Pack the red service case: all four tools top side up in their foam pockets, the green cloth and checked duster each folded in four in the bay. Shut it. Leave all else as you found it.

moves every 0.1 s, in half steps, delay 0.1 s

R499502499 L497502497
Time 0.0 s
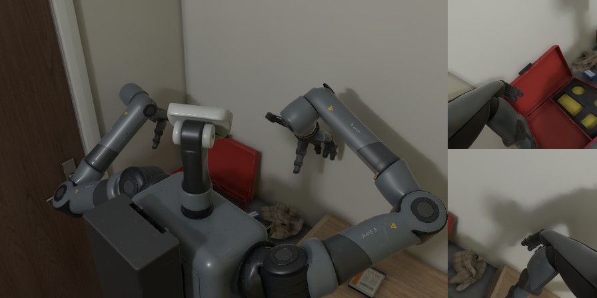C535 R561677490500600499572501569096t517487622i529606624m506607625r482607621e596650403 L453699552500600500428500431096t517513622i529394623m506393625r482393621e389704479

R499496499 L499496499
R497486497e500490503 L499486499e502478513
R497472497e501474501 L497472497e502462510
R498460496e501462501 L498458496e500450511
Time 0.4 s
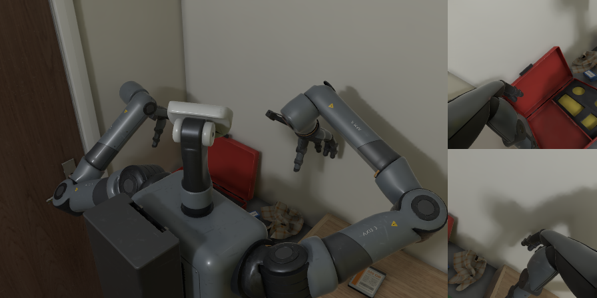C535 R561674490500600499572501569096t517487622i529606624m506607625r482607621e596649403 L453696552500600500428500431096t517513622i529394623m506393625r482393621e389703479

R498450496e499458501 L498448496e501446517
R497450497e499458504 L497450497e502448518
R499456499e500462503 L499458499e502452513
R499458499e500464503 L499460499e502450513
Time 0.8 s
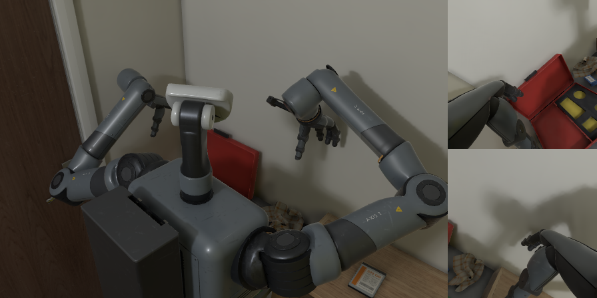C535 R561664490500600499572501569096t517487622i529606624m506607625r482607621e596639403 L453686552500600500428500431096t517513622i529394623m506393625r482393621e389693479

R499462499e500464503 L499462499e500452511
R497464497e500466503 L497464497e502454510
R497460497e500464503 L498460496e502452513
R497460497e500464503 L498460496e502452513
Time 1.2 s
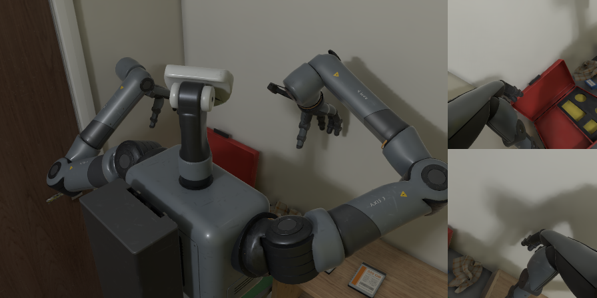C535 R561655490500600499572501569096t517487622i529606624m506607625r482607621e596630403 L453677552500600500428500431096t517513622i529394623m506393625r482393621e389684479

R497462497e501464501 L499462499e502452513
R498470496e501468501 L499470499e502454507
R500482497e503478500 L497482497e500464506
hold
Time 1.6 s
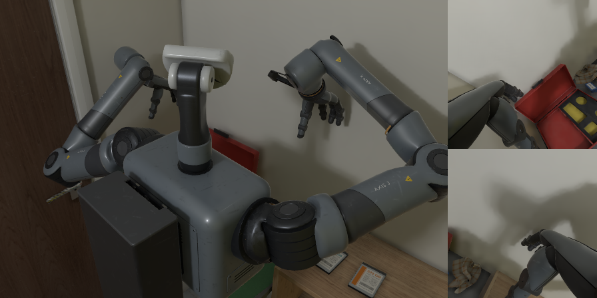C535 R561647490500600499572501569096t517487622i529606624m506607625r482607621e596621403 L453669552500600500428500431096t517513622i529394623m506393625r482393621e389675479

hold
L499500499
hold
hold
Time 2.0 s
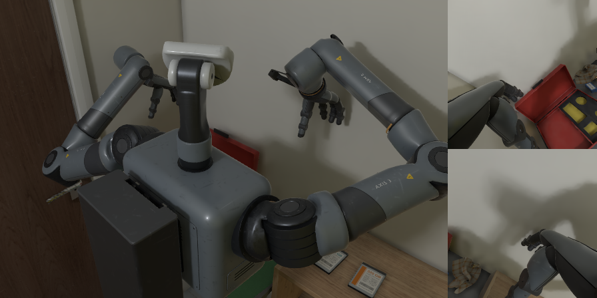C535 R561647490500600499572501569096t517487622i529606624m506607625r482607621e596620403 L453669552500600500428500431096t517513622i529394623m506393625r482393621e389674478

B497500498
R497500497 B488500493
B475500484
B463501475
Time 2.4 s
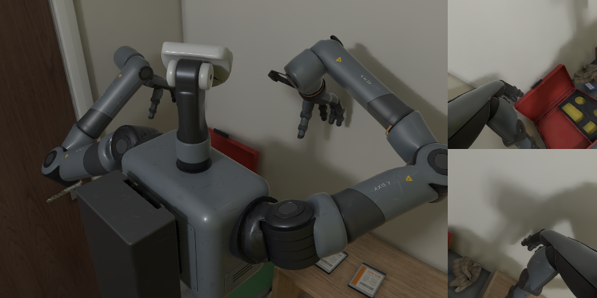C535 R561647487499600499573501569096t517487622i529606623m506607625r482607621e595620401 L453670551499600499427499431096t517513622i529394623m506393625r482393621e388674477

L491496489 B452502467
R491496486 L494496489 B444502464
B439502462
B439502464
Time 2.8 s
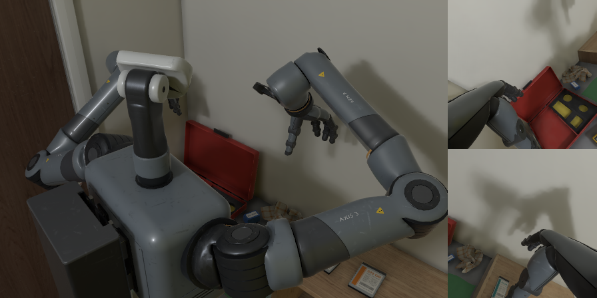C535 R549646465500600499579501561096t517487622i529606623m506607625r482607621e580620375 L450670539500600499421500439096t517513622i529394623m506393625r482393621e381674473

B441502464
B449502467
B458501474
B470501483
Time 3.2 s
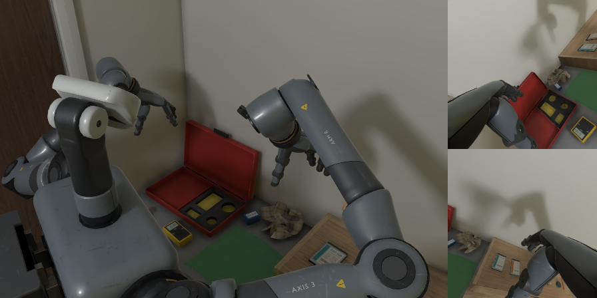C535 R540647436499600500586501552096t517487622i529606623m506607625r482607621e557621349 L448668521499600501414500448096t517513622i529394623m506393625r482393621e371673467

L493508510 B483500491
R510502495
L528496488
hold
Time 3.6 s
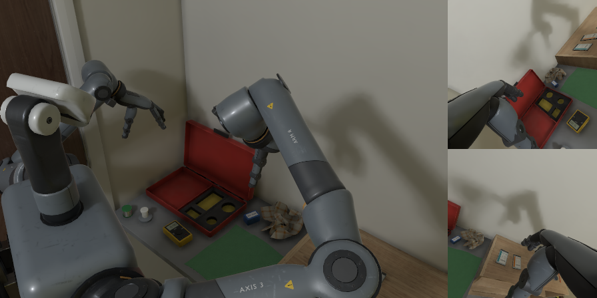C535 R529645434502600499586499550096t517487622i529606623m506607625r482607621e549621339 L440669521501600499414501450096t517513622i529394623m506393625r482393621e366673466

hold
hold
hold
hold
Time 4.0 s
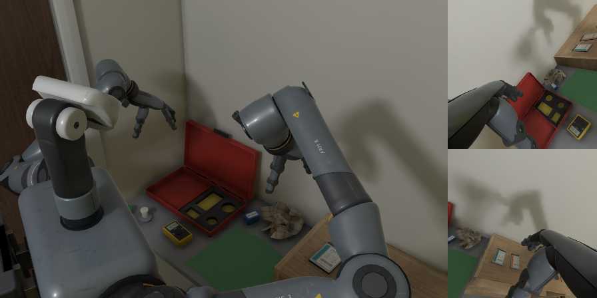C535 R538648432499600500587501550096t517487622i529606623m506607625r482607621e549622338 L448668519499600500413499450096t517513622i529394623m506393625r482393621e367672466

hold
hold
hold
R515526498501498501500t500504501i500496501m500495500r500495500 L535516492t500496501i500504501m500505500r500505500
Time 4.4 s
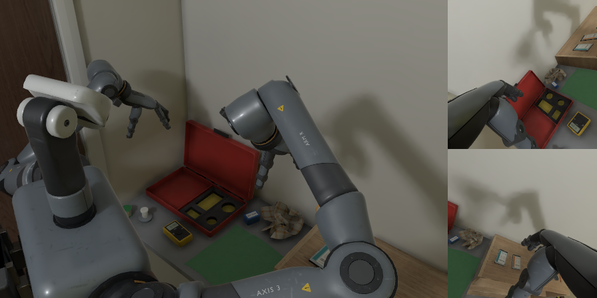C535 R532646434501600499586500550096t517487622i529606623m506607625r482607621e549621341 L443669521501600499414500450096t517513622i529394623m506393625r482393621e366673465

R521554501503496503500t500510502i499490501m500489500r501490500 L563534485501498501500t500490502i499510501m500511500r501511500
R520582508502492504500t500510501i499489501m500488500r501488500 L586556487499494501500t500490501i499511501m500512500r501512500
R508596521500490503500t500512500i499488500m500488500r501489500 L595574492499492501500t500488500i499512500m500512500r501512500
R491604533500490500500t500511500i499489500m500488500r501488500 L589586498499492499500t500489500i499511500m500512500r501512500
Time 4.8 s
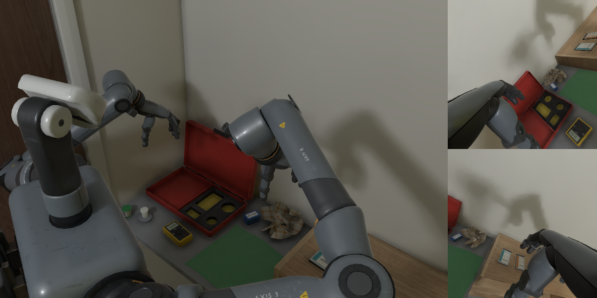C535 R534658436499600500584501554081t517497624i528595625m506596625r483595621e550626339 L455678519500600499415499448081t517503624i528405625m506405625r483405621e368672468

R482606538501488499500t500504500i500498500m500498500r501494500 L582590497498494496500t500496500i500502500m500502500r501506500
R479608538501488499500t500517500i499491500m500494500r500495500 L576594489498494496500t500483500i499509500m500506500r500504500
R479606535500488500500t500502500i500499500m500499500e494550536 L570596480498492496500t500498500i500501500m500501500r500502500e510514501
R482608535500488500500t500513500i500493500m500495500 L564598469498490496500t500487500i500507500m500505500e527532500
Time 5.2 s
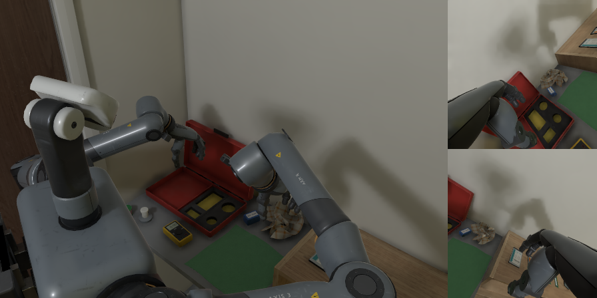C535 R532682443499600500579501561058t517511624i527585625m506587625r484586621e550634345 L474697516501600498417499444058t517489624i527415625m506413625r484414621e373674471

R483610533501488499500t500496500i500501500m500499500 L558600458497490497500t500504500i500499500m500501500
R490610532501488499500m500499500 L553600446497492497500m500501500
R491608530501488501500 L547596434498492496500
R494610527501490501500 L542594428500492497500
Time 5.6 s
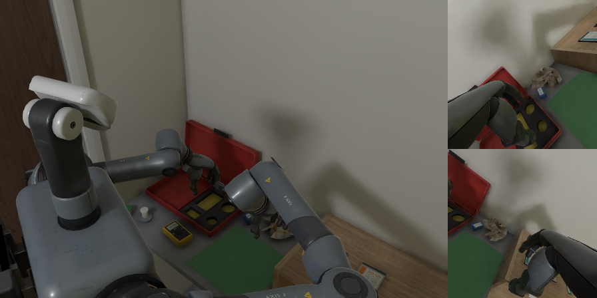C535 R528705450500600499573500568058t517510624i527584625m506585625r484585621e548646351 L487718506503600496421500438058t517490624i527416625m506415625r484415621e379682471

R497612527503490500500 L540594425499494499500
R500614527501488501500 L536598435499494499500
R501612525501490501500 L531598449
R504606520501492501500e471552528 L522580471500498500500
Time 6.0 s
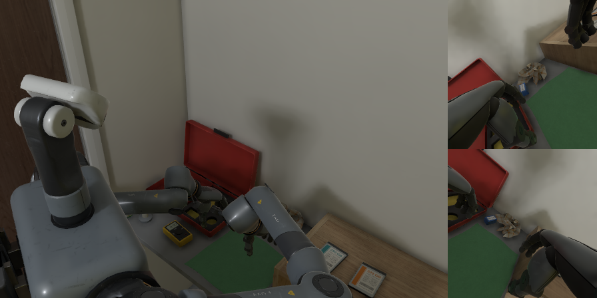C535 R524728457500600500567501574060t517509624i527585625m506585625r484585621e544657356 L493738492505600495425500434060t517491624i527415625m506415625r484415621e385694463

R509600511501494501500 L512560487
R511578502 L507532495
R508554500 L504512498
R506528500
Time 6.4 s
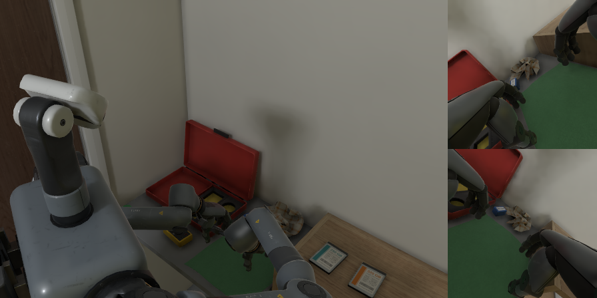C535 R524747460499600500565500576060t517509624i527585625m506585625r484585621e539666359 L495748489505600495425500434060t517491624i527415625m506415625r484415621e388698458

hold
hold
R501502499
hold
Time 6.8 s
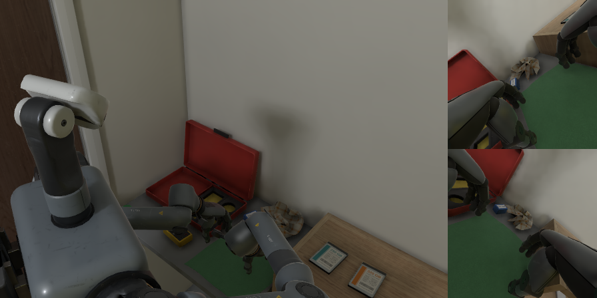C535 R524749460499600500565500576060t517509624i527585625m506585625r484585621e538668360 L495748489505600495425500434060t517491624i527415625m506415625r484415621e388698458

hold
R507504498501500501500
hold
L507504498
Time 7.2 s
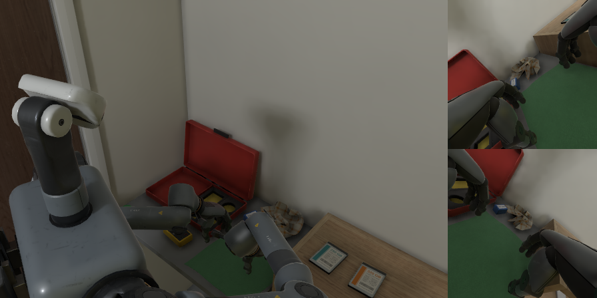C535 R524749460499600501565500576060t517509624i527585625m506585625r484585621e538668360 L495748489505600495425500434060t517491624i527415625m506415625r484415621e388698458

L507506498
L507506498
hold
hold
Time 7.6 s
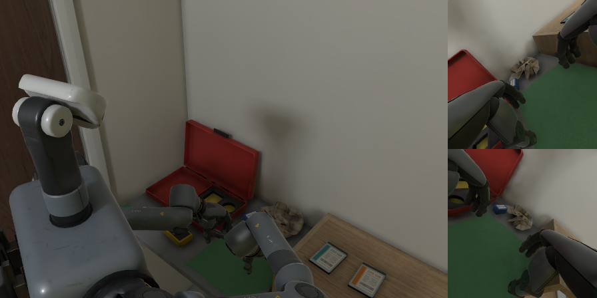C535 R524749460499600501565500576060t517509624i527585625m506585625r484585621e538668359 L495749489505600495425500434060t517491624i527415625m506415625r484415621e389699458

hold
hold
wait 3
L503504500
R506506500 L501504501
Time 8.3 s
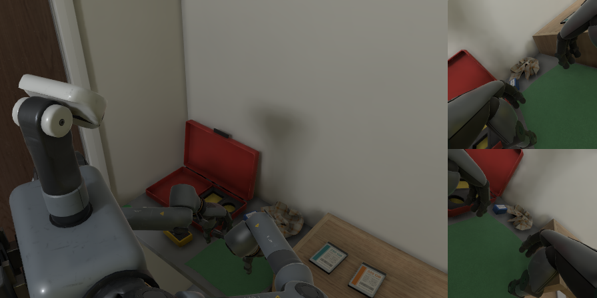C535 R524749460499600501565500576060t517509624i527585625m506585625r484585621e538668359 L496749489505600495425500434060t517491624i527415625m506415625r484415621e389699458

hold
hold
hold
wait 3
R506518497 L508516494
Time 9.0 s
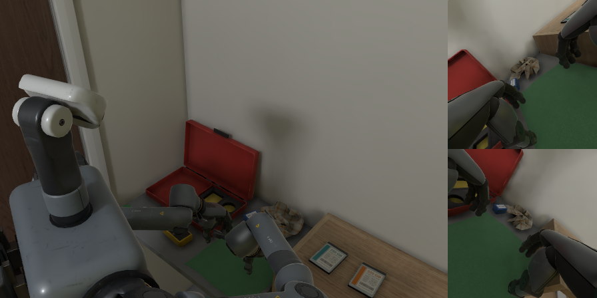C535 R524749460499600501565500576060t517509624i527585625m506585625r484585621e538668359 L495749489505600495425500434060t517491624i527415625m506415625r484415621e389699458

R507534495500502500500 L512532490500502500500
R506544497 L515544490
R506548497499502501500 L512548492500502500500
R504542498 L508542494
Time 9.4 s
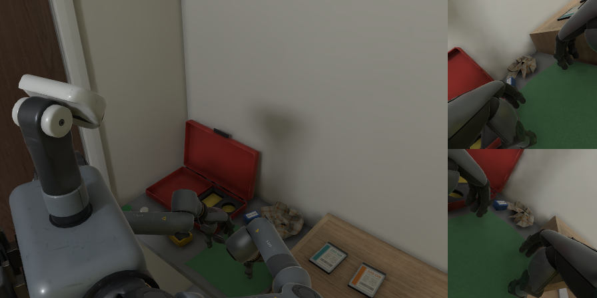C535 R525755459499600501565500576060t517509624i527585625m506585625r484585621e537670360 L497754488505600495424500435060t517491624i527415625m506415625r484415621e391700457

R503530500 L503530497
R500516500 L501516499
R501508499
hold
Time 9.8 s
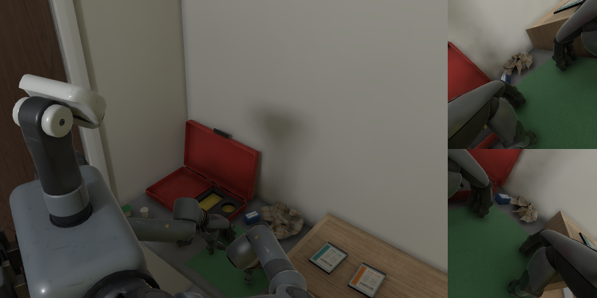C535 R525761459499600500566501575060t517509624i527585625m506585625r484585621e535673361 L498760487505600495424501435060t517491624i527415625m506415625r484415621e392702455

L503506500
Rt500502500i500498500m500497500r500497500 Lt500498500i500502500m500503500r500503500
R503508500t500504500i500496500m500495500r500495500 L503508500t500496500i500504500m500505500r500505500
R503510500 L503510500
Rt500504500i500496500m500495500r500495500 Lt500496500i500504500m500505500r500505500
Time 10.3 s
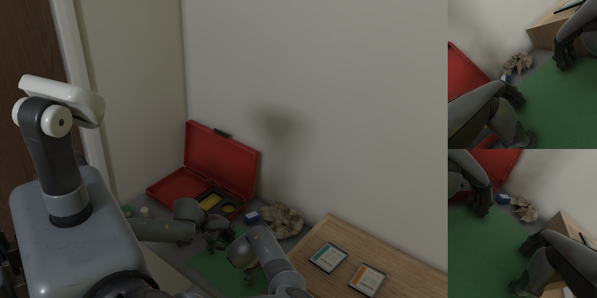C535 R525761459499600501566500575057t517509624i527583625m506583624r484583621e535673361 L498760487505600495424501435057t517490624i527417625m506417624r484417621e392702455

Rt500504500i500495500m500495500r500495500 Lt500496500i500505500m500505501r500505500
Rt500504500m500495500r500495500 Lt500496500i500505500r500505500
Rt500504500i500495500m500495500r500495500 L504510498t500496500i499505500m500505500r500505500
Rt500505500i499495500m500495500r500495500 Lt500496500i499506500m500505500r500505500
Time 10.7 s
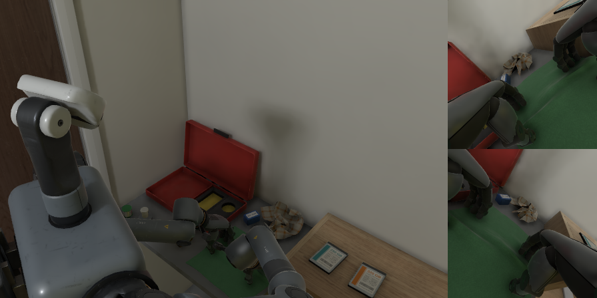C535 R525761459499600501566500576051t516511624i526579625m506578624r485578621e534673362 L498760487505600495424501435049t517487624i526422625m506422624r485423621e392702455

Ri499495500m500496500r500495500 Lt500496500i499506500m500505500r500505500
R504512501t500505500i499494500m500496500r500495500 Lt500495500i499506500m500505500r500505500
Rt501505500i499494500m500496501r500495500 Lt500495500i499506500m500505501r500505500
Rt501506500i499494500m500496501r500495500 Lt500494500i499506500r500505500
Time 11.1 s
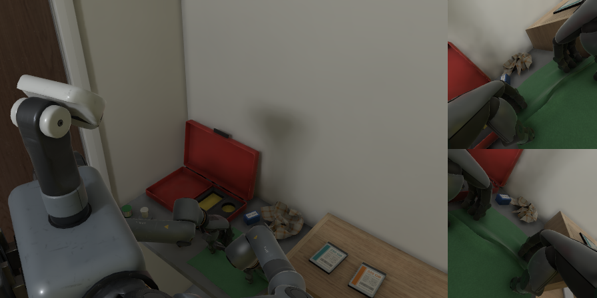C535 R525761459499600501566500576041t516515624i526573625m506572624r485571621e534673362 L498760487505600495424501435038t516484624i526430625m506428624r485430621e392702455

R504512498t501506500i499494500m500495500r500495500 L504510501t500494500i499506500m500505500r500505500
Rt500506500i499494500m500495500r500495500 Lt500494500i499507500m500505500r500505500
R504512498t500506500i499494500m500495500r500494500 L504510498t500494500i499507500m500505500r500505500
Rt500506500i499493500m500495500r500494500 Lt501493499i499507499m500505500r500505500
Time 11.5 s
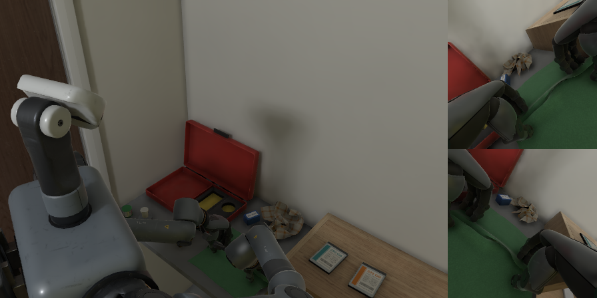C535 R525761460499600501566500576030t516520624i525566625m506566625r486564621e534673362 L498760487505600495424501435026t516478624i525437625m506434624r486436621e392702455

Rt501507500i499493500m500495500r501494500 Lt501493499i499507499m500505500r500505500
Rt501507500i499493500m500495500r501494500 Lt501494500i499506500m500505501r500505500
R504512498t501507500i499493500m500495500r501494500 Li500505500m500504500r500505500
Rt500507500i499493500m500495500r501494500 Lt500496500i499506499m500504500r500506500
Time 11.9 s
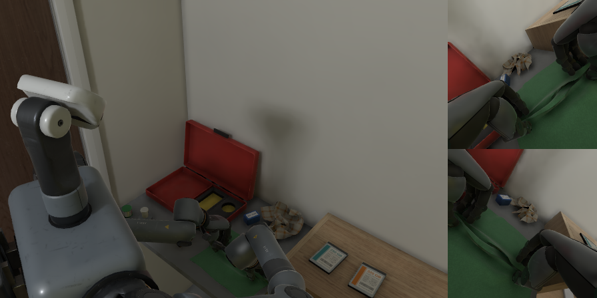C535 R524760460499600501566500576016t517526624i525558625m506560625r487557621e534673362 L498760486505600495424501435012t517471623i524445625m506441624r486442621e392702455

R504512498t500507500i499492499m500495500r501494500 Lt500495500i500506499m500505500r501506500
Rt500507500i499492498m500494500r501494499 Lt500494500r501506500
Rt500507499m500494499 L506510500t500494500m500504500r500505500
Rt500502499m500494500 Lt500493499m500505500
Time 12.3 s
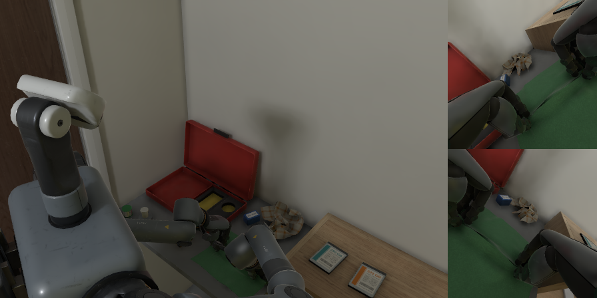C535 R524760460499600501566500576004t517532624i524551625m506554625r487549621e534673362 L498760486505600495424501435003t517468624i524450625m506446624r487449621e392702455

Rt500506498i500498499m500499499 Lt500498499m500505500
R506512500t501510498i500496499m500499499 Lt500495499i500501500m500501500
Rt501514497i500495498m500499499 Lt501491498i500503499m500500499
Lt501487497i500505498m500501499
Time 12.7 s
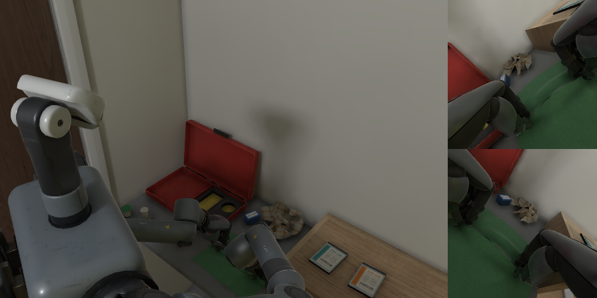C535 R524760460499600501566500576001t516532624i524549625m506551624r487547621e534673362 L499760486505600495424501435001t517468624i524451625m506450625r487452621e393702455

R506512500 L503510500
hold
hold
R500488494 L497486494
R492462488e511486494 L490462488
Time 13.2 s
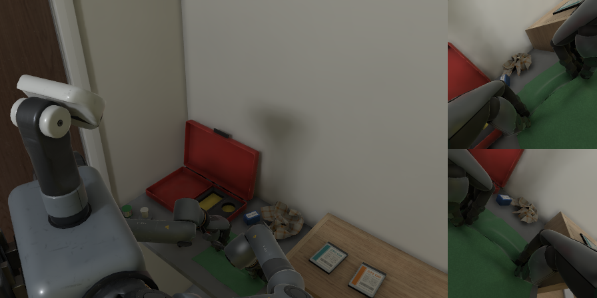C535 R524760460499600501566500576000t516535624i524551625m506552624r487547621e534673362 L498760486505600495424501435000t517466624i524450625m506449625r487452621e393702455

R487436482 L485438481497500503500
R479424475i499493498 L478424474495498506500
R475424471501498501500 L472424471488496516500e468468525
R472430469501494501500 L471430470480494525500
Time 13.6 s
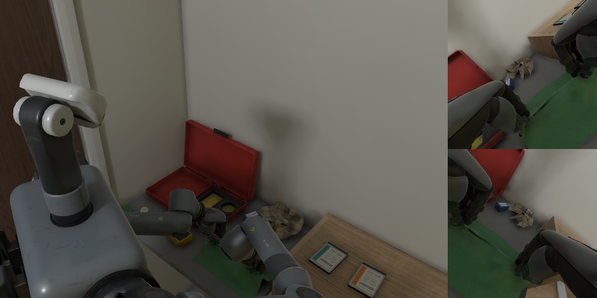C535 R521748456499600501566500575000t516536624i524551625m506552625r487547621e539668357 L494747482503600493424498435000t517464624i524450625m506449625r487452621e388699455

R472440469499494501500t502511497i499493498m500497499 L473440470473494529500
R473450470499494501500 L475450468472494534500
R478460474501494501500 L478458474476494529500
R484470479 L484468479482496522500
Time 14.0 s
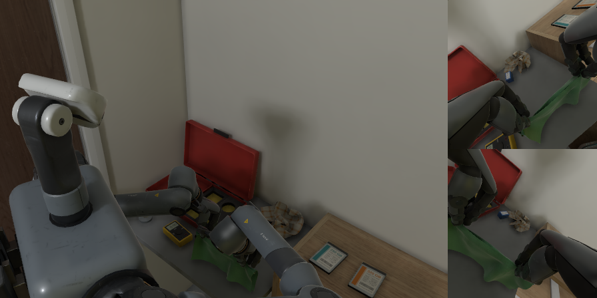C535 R514734450498600501562500578000t516536624i524551625m506551625r487547621e544661351 L486733475484596475430472434000t517464624i524450625m506449625r487452621e391697462

R491484489499498501500e498496514 L492484488491498513500
Re495504517
L504504501499500501500
L504504501499500501500
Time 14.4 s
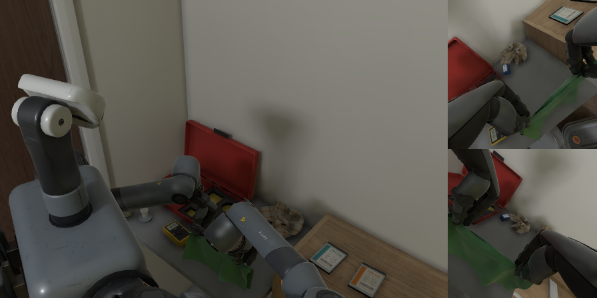C535 R511729447498600502561500579000t516536624i524551625m506551625r487547621e545659349 L483729472476591467435460435000t517464624i524450625m506449625r487452621e394697465

hold
hold
R519514515 L518514513507500493500
R534524531 L532524530515500484500
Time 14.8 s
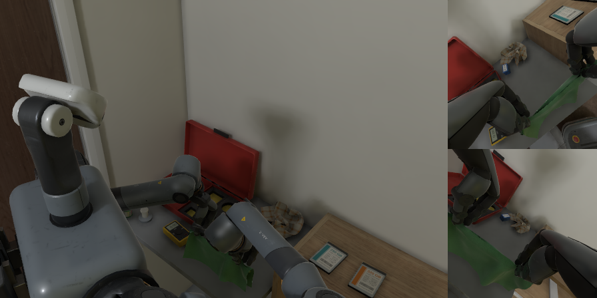C535 R511729447498600501561500579000t516536624i524551625m506551625r487547621e545660349 L483729472475591467435459436000t517464624i524450625m506449625r487452621e394697465

R544534546 L541532544520500478500
R552538553499500499500 L547536549523502475500
R553540555 L549540550524502474500
R552540553 L549542550523500475500
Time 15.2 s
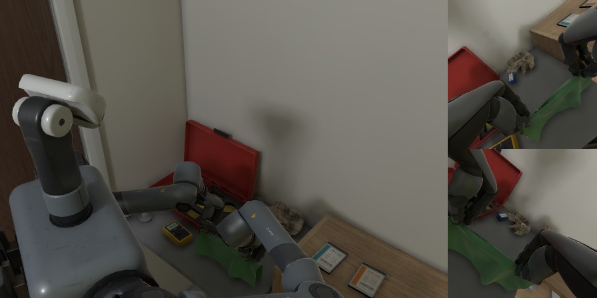C535 R519735456498600501561501579000t516536624i524551625m506551625r487547621e543662355 L491734481489597480430478432000t517464624i524450625m506449625r487452621e394697464

R551544550 L547546549518500481500
R549546548501500499500 L546548545514500485500
R544550544 L544550544510500490500
R543552539 L541552541
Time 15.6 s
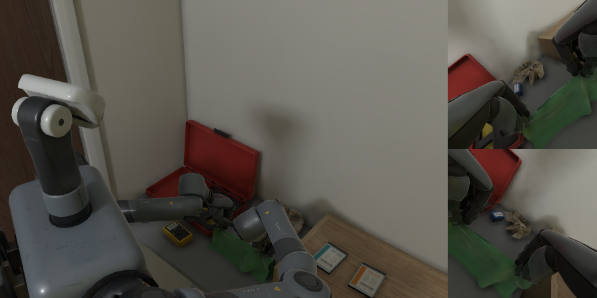C535 R529744467498600500561501579000t516536624i524551625m506551625r487547621e537665364 L501743492503600493428497431000t517464624i524449625m506449625r487452621e396700462

R538552535 L538550538
R532548533 L532548533
R528544529 L527544527
R523536522 L522538520
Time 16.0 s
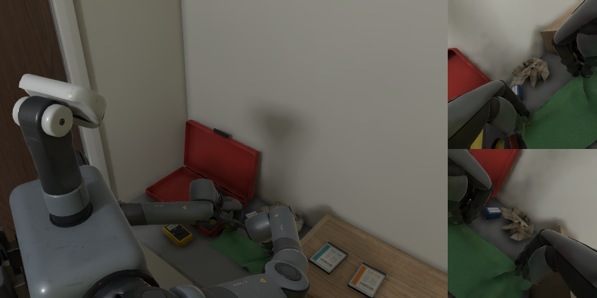C535 R537754476499600500561501579000t516536624i524551625m506551625r487547621e529669373 L509753500505600495428500431000t517464624i524449625m506449625r487452621e404702463

R515522511 L515522511
L506510503
hold
hold
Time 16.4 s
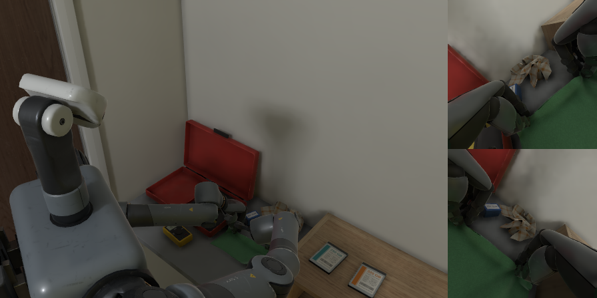C535 R540758479499600501561500579000t516536624i524551625m506551625r487547621e524671377 L512758503505600495428500431000t517464624i524449625m506449625r487452621e408702463

hold
L503502500
Rt502506498i500497499m500501499r500505501 Lt501494498i500502499m500498499r500496500
R504502501t501499499i501507500m500508500r499511501 L503500500t500502499i501493500m500491500r499489501
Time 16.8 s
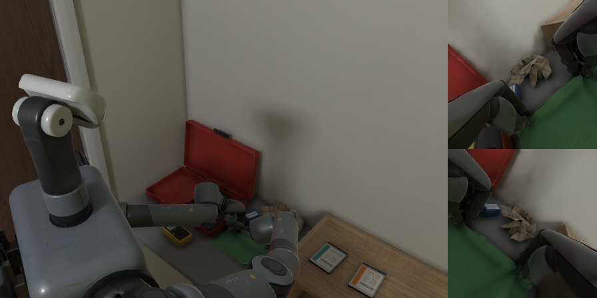C535 R540758478499600501561500579000t516536624i524551625m506551625r487547621e524671377 L512758503505600495428500431000t517464624i524449625m506449625r487452621e408702463

R504496501t501493500i501513501m500513500r499515500 L503498500t500507500i501487501m500487500r499485501
R503480500t501492500i501512499r499510500 L503480500t500509500i502483501m500489500r499490500
R501460499i501509499r499508500 L503462500500504500500t500506500i501491499m500494500r499492499e471482520
R497438492500496500500e535472480 L504450496501518499500e464470533
